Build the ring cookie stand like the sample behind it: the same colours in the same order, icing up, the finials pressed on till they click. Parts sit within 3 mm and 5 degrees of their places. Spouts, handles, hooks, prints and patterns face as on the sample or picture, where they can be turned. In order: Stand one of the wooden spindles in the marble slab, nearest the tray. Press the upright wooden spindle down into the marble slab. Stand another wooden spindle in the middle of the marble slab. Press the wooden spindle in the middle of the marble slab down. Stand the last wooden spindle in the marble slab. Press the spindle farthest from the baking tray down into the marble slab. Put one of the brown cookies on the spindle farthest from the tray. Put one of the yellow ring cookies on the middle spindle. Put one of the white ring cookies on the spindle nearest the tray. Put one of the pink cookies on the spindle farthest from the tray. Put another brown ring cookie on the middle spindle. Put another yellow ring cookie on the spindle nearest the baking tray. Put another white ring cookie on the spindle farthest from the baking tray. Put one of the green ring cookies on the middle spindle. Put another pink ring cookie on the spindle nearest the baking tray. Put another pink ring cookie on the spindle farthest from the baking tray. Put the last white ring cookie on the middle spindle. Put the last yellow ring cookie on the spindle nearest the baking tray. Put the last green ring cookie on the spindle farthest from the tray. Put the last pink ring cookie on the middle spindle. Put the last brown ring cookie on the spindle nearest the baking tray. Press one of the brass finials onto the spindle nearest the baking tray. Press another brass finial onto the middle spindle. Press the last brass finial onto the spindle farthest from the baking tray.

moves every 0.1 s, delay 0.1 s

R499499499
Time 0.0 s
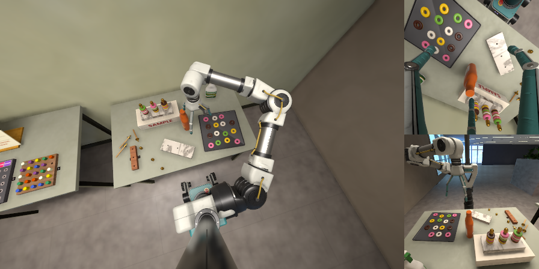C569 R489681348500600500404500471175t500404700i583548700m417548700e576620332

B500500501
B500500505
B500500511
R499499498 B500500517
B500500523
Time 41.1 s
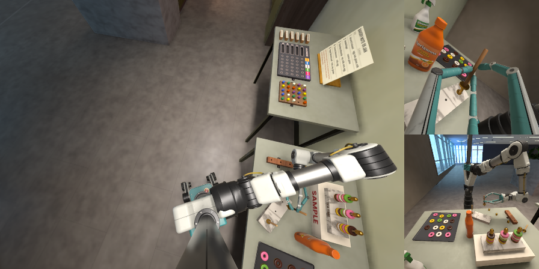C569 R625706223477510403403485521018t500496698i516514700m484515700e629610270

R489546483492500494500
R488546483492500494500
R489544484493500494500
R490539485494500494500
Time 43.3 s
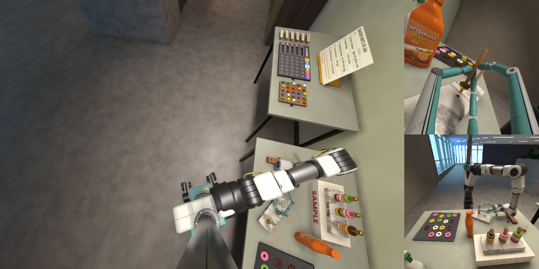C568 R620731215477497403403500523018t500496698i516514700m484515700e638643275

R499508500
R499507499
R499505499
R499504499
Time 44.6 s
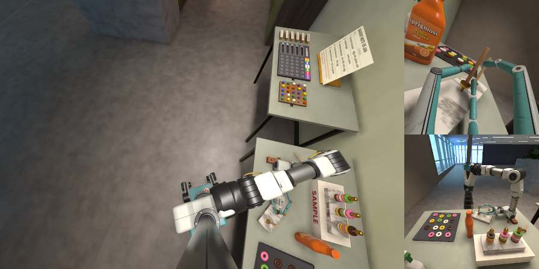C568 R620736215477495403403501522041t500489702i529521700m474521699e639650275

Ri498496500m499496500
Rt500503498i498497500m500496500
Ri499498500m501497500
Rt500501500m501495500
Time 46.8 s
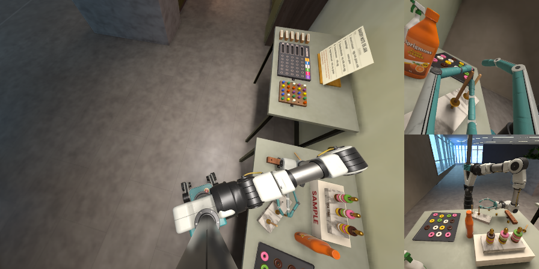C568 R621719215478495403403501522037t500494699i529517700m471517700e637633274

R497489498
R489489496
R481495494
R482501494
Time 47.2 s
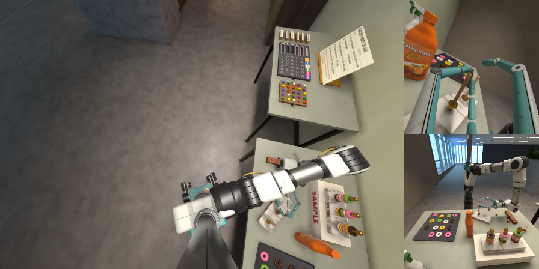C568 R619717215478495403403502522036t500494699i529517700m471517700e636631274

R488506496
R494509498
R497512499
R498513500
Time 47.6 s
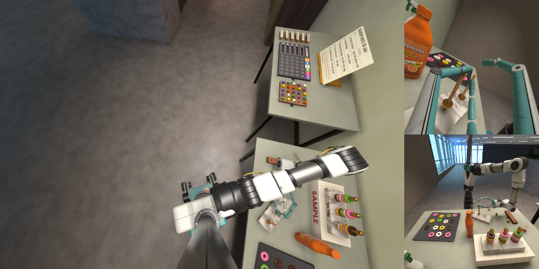C568 R616718214478495403403501522036t500494699i529517700m471517700e636632275

R499514500t500500501
R499516501
R500518501t500501501
R500519502t500503500
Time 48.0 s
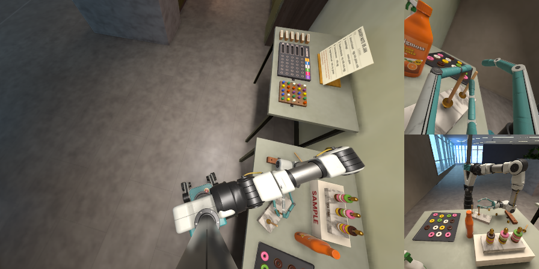C568 R616721214478494403403502522037t500493700i529517700m471517700e638636275

R500519502t500503499
R500516501t500503498
R500509501t500502497
R500497500t500501497
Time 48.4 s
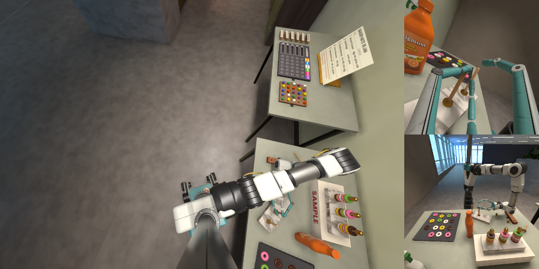C569 R616724214477493403403503522036t500494700i529517700m471517700e639640275

R500485500t500501498
R500483500t500500499
Rt500499502
hold
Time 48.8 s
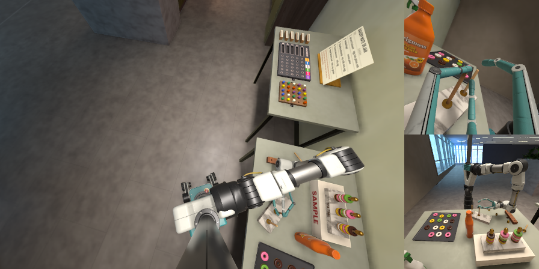C568 R616721214478495403403502522036t500495697i529517700m471517700e637636275

R499495499
hold
hold
R502494509t500488500i498498500m503498500
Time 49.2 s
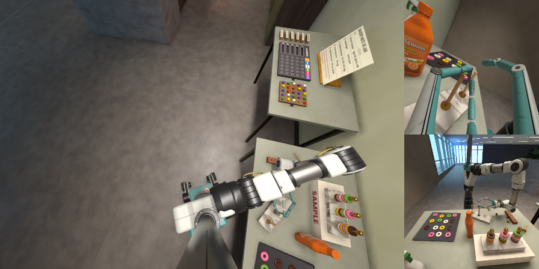C568 R615720215478495403403502522036t500493699i529517700m471517700e637634275

R505489521501500499500i493495500m508495500
R511485532502501494500i490494500m511493500
R515482537504502488500i490494500m510494500
R520483537507504480500t500508498i492496498m508495497e493471495
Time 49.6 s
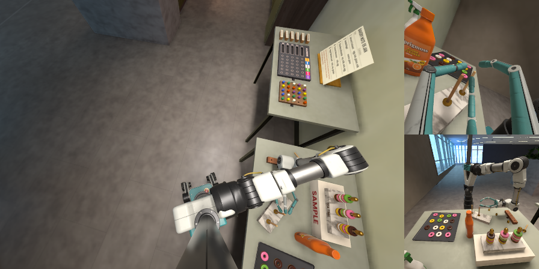C569 R617717221477497403403504523031t500482700i521512700m480511700e636631275

R523484535509505473500t500501500i499499500m502499500e491466494
R526486533511506468500t500498500i499500500e489463493
R527487531512507465500t500495501i500500501m499501501e488463492
R526488531512507464500e486463493
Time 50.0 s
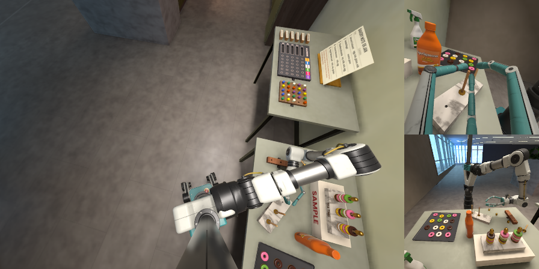C569 R624714232474512404408527529024t500482699i516509699m484509700e633621273

R526488530512507464500
R526488530512507465500
R526489531512508465500
R528491531512510466500
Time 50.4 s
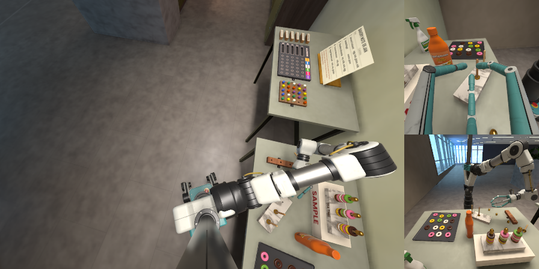C569 R632712242475534409426554540024t500481699i516509699m484509699e628608271

R529495532512514467500
R530499533513517469500
R531503534513520471500
R532504534514522472500e501498493
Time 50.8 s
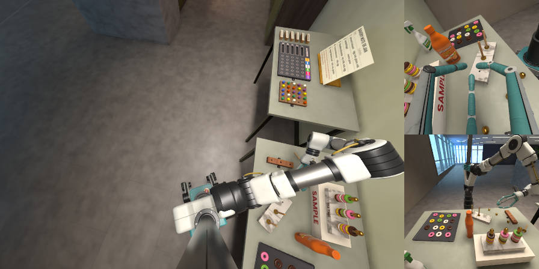C569 R642712252478553418455569557024t500481699i516509699m484509699e624600270

R532505534514522473500
R532505533515523473500
R531505533514523473500
R531506534514523472500
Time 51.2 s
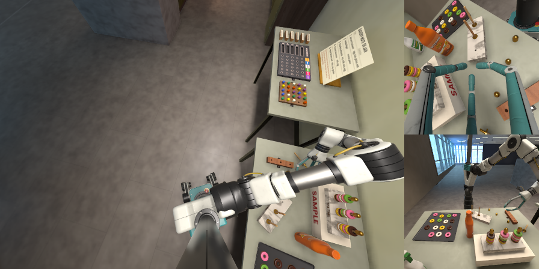C569 R651715264478570432490568573024t500481699i516509699m484509699e623599268

R530506534514523473500
R530508534515523473500
R529510533515524475500
R530515532516526478500
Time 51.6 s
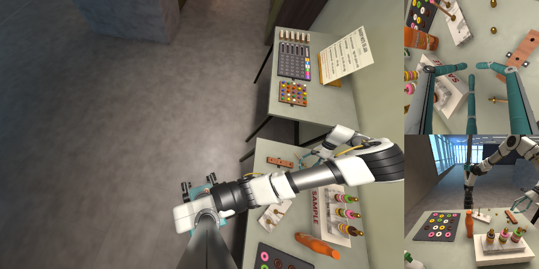C569 R661719276485584448526554580024t500481699i516509699m484509699e622597267

R529520532516528481500
R529525531518530484500e510515506
R529528531518531485500e508516512
R529530530519531486500e506516517
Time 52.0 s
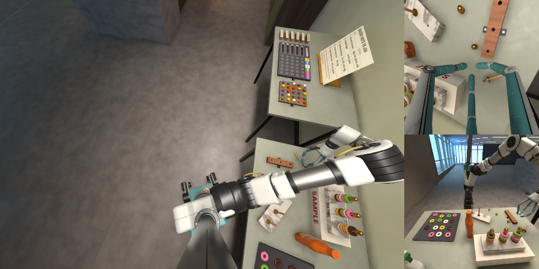C569 R669725286490593464555536576024t500481699i516509699m484509699e623598266

R529531530519531487500e506517518
R527532528518530487500e506518518
R525533525516527488500e507520518
R519536519513521491500e508524519
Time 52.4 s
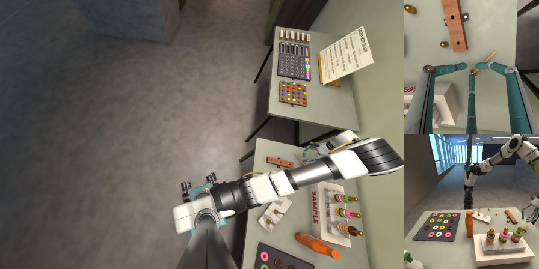C569 R679736298495599487583511555024t500481699i516509699m484509699e624601271

R513538512509514493500e509527520
R507537505e508527520
R503531501e507525518
R500520499
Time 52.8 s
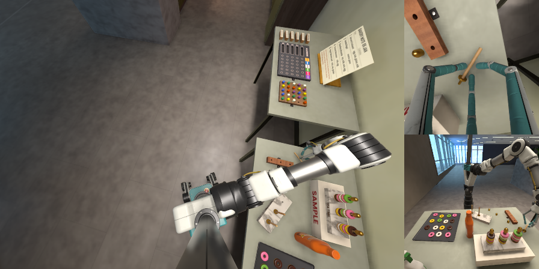C569 R684748303501600496591501542024t500481699i516509699m484509699e625607277

R499510499
hold
hold
hold
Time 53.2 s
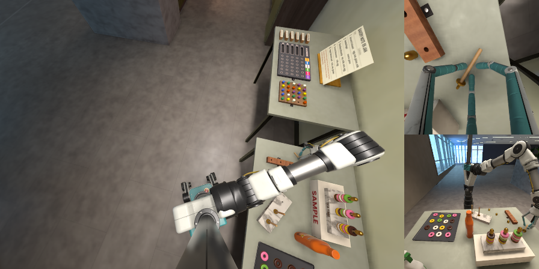C569 R684752303502600497591500542024t500481699i516509699m484509699e626610280

R499502499
R500506499e504513506
R500510499e504516508
R500512499e504516508
Re504514506
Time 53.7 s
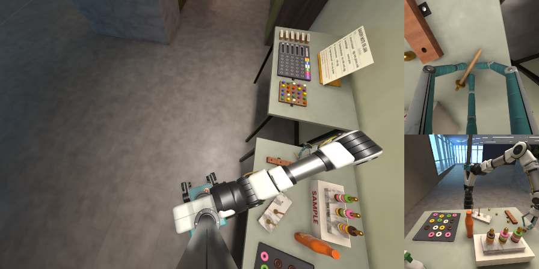C569 R684754303502600497591500542024t500481699i516509699m484509699e626611281

hold
R499501498
hold
hold
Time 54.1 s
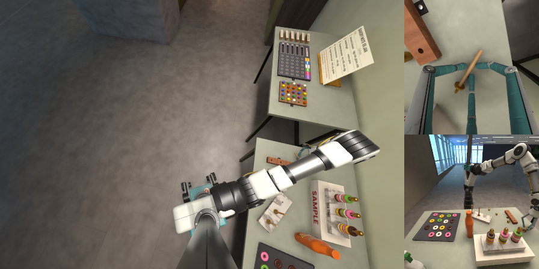C569 R684756303502600497591500542024t500481699i516509699m484509699e626613282

hold
Rt500510500
hold
Rt500510500
Rt500508500
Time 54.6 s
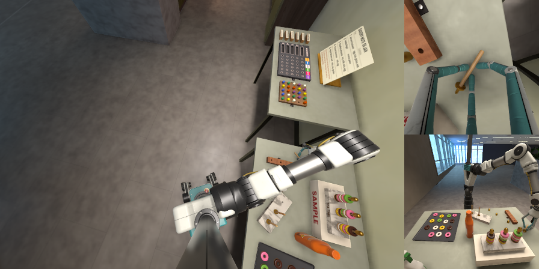C569 R684756303502600497591500542019t500489700i516510700m484510699e626613282

Rt500511499
Rt500512497
Rt500513496
Rt500512494
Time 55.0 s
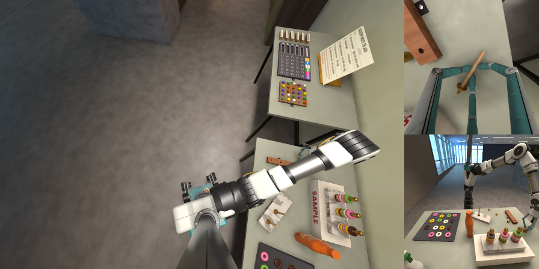C569 R684756303502600497591500542018t500494701i516512700m484513700e626613282

Rt500508495
hold
hold
hold
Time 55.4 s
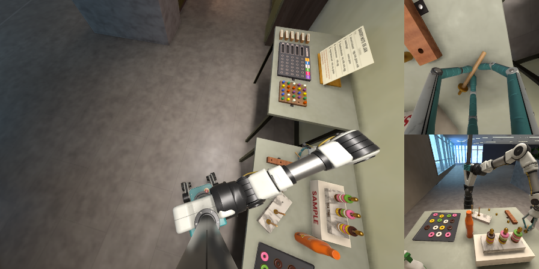C569 R684756303502600497591500542019t500496698i516514700m484514700e626613282

hold
hold
R499498499
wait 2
R499488499e497499506
R499478498e492493509
R498467497499498501500e488486509
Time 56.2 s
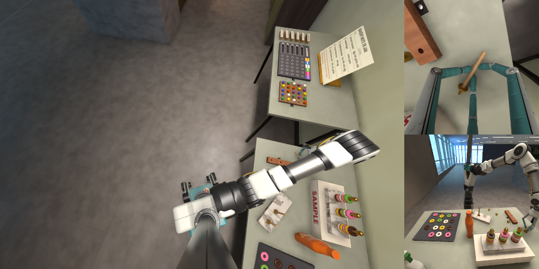C569 R684756303502600497591500542019t500496698i516514700m484514700e626613282

R496462495498496502500e487485508
R492462490495489506500
R488466484491483509500
R485471478488477513500
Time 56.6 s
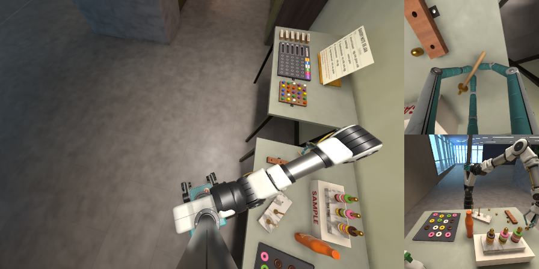C569 R683746302500600495589502545019t500496698i516514700m484514700e622607284

R483475475486474515500
R481477474485472516500
R480477473484470516500
R479478473484470516500
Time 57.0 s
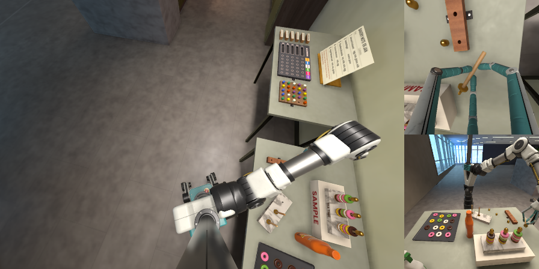C569 R678738294489598481573521565019t500496698i516514700m484514700e619605287

R479478473484470516500
R478479473484470517500
R478479473484470517500
R477479473484470517500
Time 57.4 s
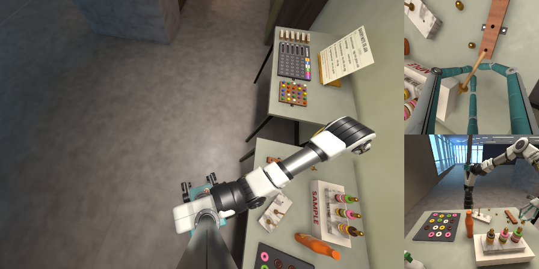C569 R671731285483590461545543578019t500496698i516514700m484514700e617605291

R477480472484470517500
R477482472485472518500
R477485472486474521500
R478488471487477525500
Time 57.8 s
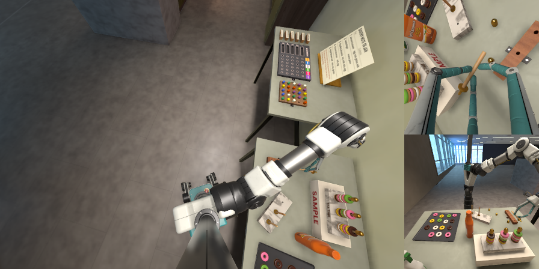C569 R665725276483579441510561579019t500496698i516514700m484514700e613604295

R479492471488480528500
R479495470488483530500
R479497470488485532500
R478498469488485532500
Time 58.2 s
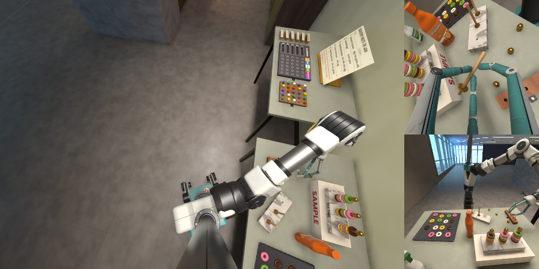C569 R658721266479565427475568569019t500496698i516514700m484514700e614607296

R478498469488485533500
R477498469488485532500
R477498469488485532500
R476498470488485532500
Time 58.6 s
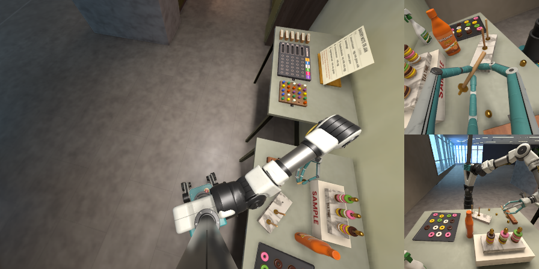C569 R651720257472547416443562554019t500496698i516514700m484514700e618613296

R476498470488485533500
R476500469488486532500
R477503468489487531500
R478510467490491529500
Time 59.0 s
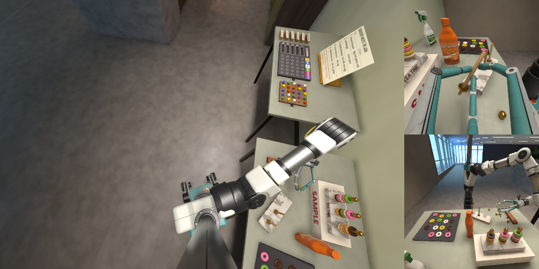C569 R644718247474526407418544536019t500496698i516514700m484514700e621620297

R479516465491493528500
R481522464491496526500
R483525465492498525500
R485523469493499521500
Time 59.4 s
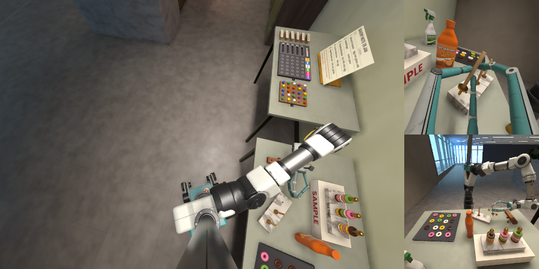C569 R638721237477509403405520524019t500496698i516514700m484514700e626629295

R487519474495499517500
R491512482497499511500
hold
hold
